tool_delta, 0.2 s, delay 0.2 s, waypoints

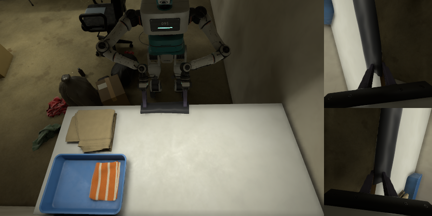R -178 1047 601, -1 71 -70, -1 -70 -71, 30. L 108 1046 597, -1 72 -70, 1 70 72, 30. Base. Camera 1869, -5 88 48, 100 5 0

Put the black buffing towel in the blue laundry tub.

R500497504501500500499 L501504503500500500500
